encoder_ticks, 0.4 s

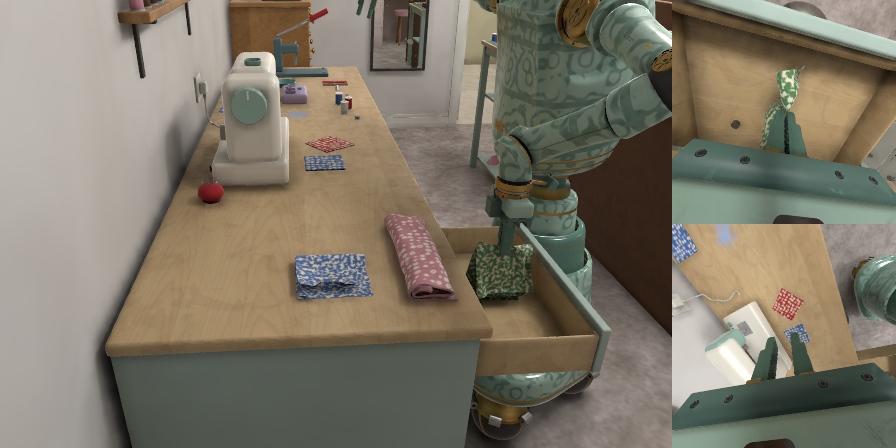R joints 117 65 -82 113 139 -125 17, 465 -319 512, 26 -2 -97, -94 24 -26, 20. L joints 24 85 -65 130 68 -69 74, 251 374 131, 0 2 -100, 0 100 2, 3. Torso joints 306. Base. Camera 664 1324 686, -6 -89 -46, -100 7 0
3374,2783,1118,3337,3626,627,2240,20,2324,3013,1304,3522,2823,1260,2895,3,306,0,0,2048

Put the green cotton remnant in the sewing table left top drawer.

3375,2783,1118,3337,3627,626,2240,20,2346,2918,1251,3504,2767,1203,2976,3,305,0,0,2048
